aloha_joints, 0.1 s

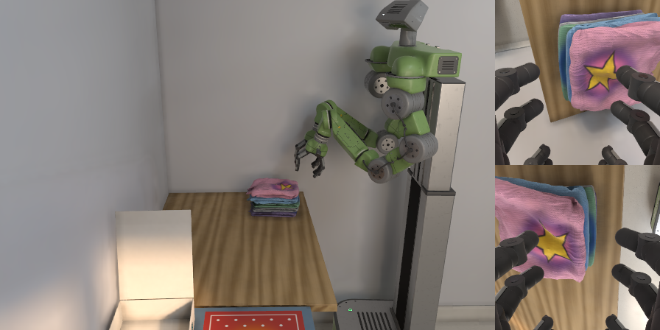R joints -1 -49 63 111 135 131 -45, 388 -181 219, 35 6 -93, -94 2 -35, 65, tips 18 -41 147, 18 41 146, -18 41 147, -18 -41 147. L joints -45 -28 63 90 40 -133 -93, 391 -63 219, 34 -13 -93, 94 -3 35, 65, tips 18 41 147, 18 -41 147, -18 -40 147, -18 41 147. Torso joints 786. Base. Camera 535 1842 910, 6 -94 -33, -100 -6 -1
[-0.792, -0.490, 1.108, 1.563, 0.692, -2.314, -1.617, 0.52, 0.018, 0.041, 0.147, 0.018, -0.041, 0.147, -0.018, -0.040, 0.147, -0.018, 0.041, 0.147, -0.009, -0.863, 1.108, 1.936, 2.365, 2.292, -0.791, 0.52, 0.018, -0.041, 0.147, 0.018, 0.041, 0.146, -0.018, 0.041, 0.147, -0.018, -0.041, 0.147, 0.786, 0.000, 0.000, 0.000]

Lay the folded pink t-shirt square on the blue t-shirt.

[-0.789, -0.504, 1.147, 1.554, 0.728, -2.357, -1.590, 0.57, 0.018, 0.045, 0.147, 0.018, -0.045, 0.147, -0.018, -0.046, 0.147, -0.018, 0.045, 0.147, -0.009, -0.882, 1.150, 1.927, 2.335, 2.336, -0.820, 0.57, 0.018, -0.045, 0.147, 0.018, 0.045, 0.147, -0.018, 0.045, 0.147, -0.018, -0.046, 0.147, 0.786, 0.000, 0.000, 0.000]
